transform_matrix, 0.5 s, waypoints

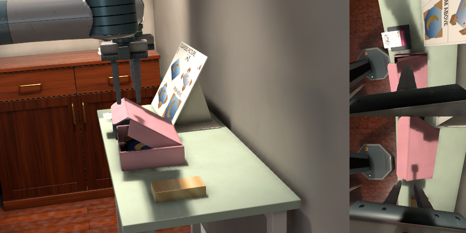R 523 -66 217, 0 0 -100, 99 -14 0, 44. L 573 159 201, 0 0 -100, 100 2 0, 0. Base. Camera 389 -1498 580, 17 94 -28, 98 -20 -5
right matrix: 0.140 0.990 0.004 0.523 0.990 -0.140 0.000 -0.066 0.001 0.004 -1.000 0.217; gripper: 0.044
left matrix: -0.022 1.000 -0.003 0.573 1.000 0.022 -0.002 0.159 -0.002 -0.003 -1.000 0.201; gripper: 0.000
base: 0.000 0.000 0.000

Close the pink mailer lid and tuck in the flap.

right matrix: 0.090 0.996 0.000 0.521 0.996 -0.090 -0.003 -0.013 -0.003 0.000 -1.000 0.199; gripper: 0.071
left matrix: 0.021 1.000 -0.003 0.656 1.000 -0.021 0.000 0.060 0.000 -0.003 -1.000 0.144
